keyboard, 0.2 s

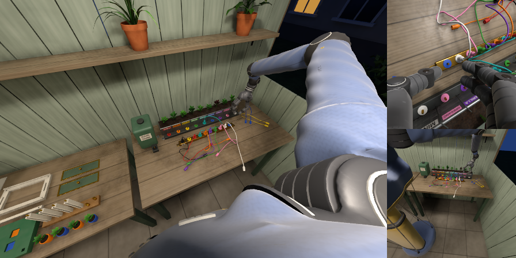R 364 715 821, -31 91 -28, -95 -32 2, 35, tips 0 -29 176, 15 28 178, -15 28 178. Base. Camera 1736, 0 75 66, 100 0 0

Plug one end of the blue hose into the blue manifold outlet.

> d18 f2 w5 i8 q18 j3
